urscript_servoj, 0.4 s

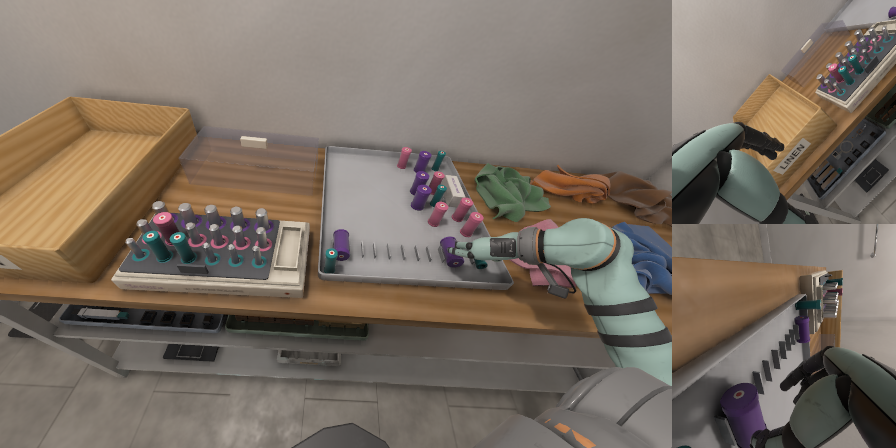R joints -20 42 47 123 -117 85 69, 340 -481 867, 55 -26 -79, 44 90 0, 31, tips 13 9 104, 12 69 105, 6 37 62. L joints -24 102 57 99 142 -87 10, 438 431 1094, 0 0 -100, -87 50 0, 81, tips 13 10 103, 18 -89 104, 3 -90 105. Torso joints 181. Base. Head -27 37. Camera 175 -39 1298, 58 -36 -73, -44 -89 9
servoj([-0.3546, 0.7276, 0.8260, 2.1526, -2.0370, 1.4835, 1.2116]) # right
rq_move(156) # right
set_thumb([0.013, 0.009, 0.104]) # right
set_index([0.012, 0.069, 0.105]) # right
set_middle([0.006, 0.037, 0.062]) # right
servoj([-0.4119, 1.7839, 0.9976, 1.7232, 2.4720, -1.5185, 0.1823]) # left
rq_move(0) # left
set_thumb([0.013, 0.010, 0.103]) # left
set_index([0.018, -0.089, 0.104]) # left
set_middle([0.003, -0.090, 0.105]) # left
set_torso([0.181])
set_base([0.000, 0.000, 0.0000])
set_head([-0.4718, 0.6419])

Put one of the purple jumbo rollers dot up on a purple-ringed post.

servoj([-0.3545, 0.6985, 0.7960, 2.1447, -2.0564, 1.4519, 1.1970]) # right
set_middle([0.006, 0.037, 0.063]) # right
set_base([0.000, 0.000, 0.0002])
